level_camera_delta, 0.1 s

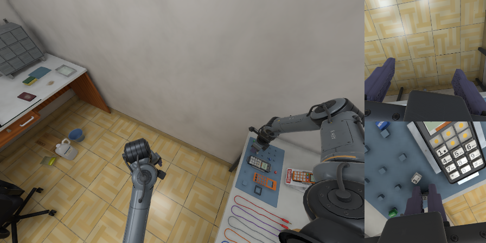R 461 899 413, 0 100 0, -75 0 -66, 12. L -141 654 200, 0 100 0, 74 0 68, 94. Base. Camera 1728, 0 82 58, 100 0 0

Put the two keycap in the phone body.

R500493500500500500497 L500500500 B500500500
